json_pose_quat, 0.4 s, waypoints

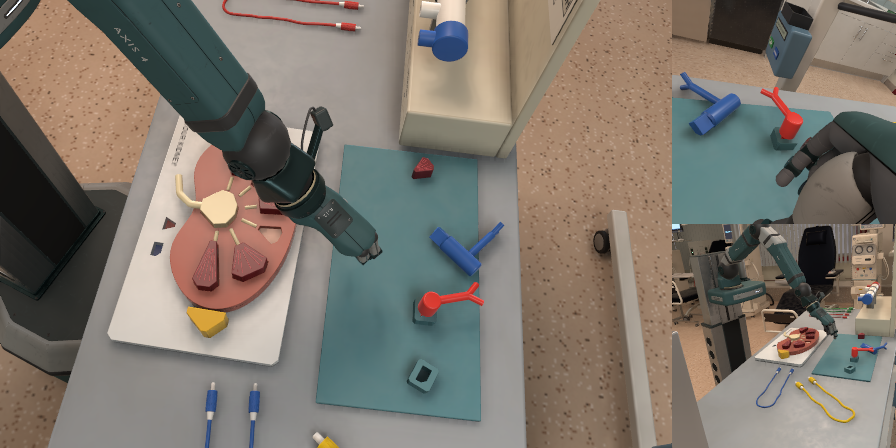R 690 75 940, 3 29 -96, 95 -31 -6, 21, tips 15 22 124, 15 72 125, 6 43 75. Camera 779 -253 1664, -15 42 -90, 90 44 5
{"arm": {"position": [0.690, 0.075, 0.940], "rotation": [0.107, -0.803, -0.578, -0.099], "gripper": 0.021, "thumb": [0.015, 0.022, 0.124], "index": [0.015, 0.072, 0.125], "middle": [0.006, 0.043, 0.075]}}

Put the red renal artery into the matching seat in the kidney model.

{"arm": {"position": [0.826, 0.049, 0.941], "rotation": [0.095, -0.763, -0.639, -0.002], "gripper": 0.022, "thumb": [0.015, 0.021, 0.124]}}
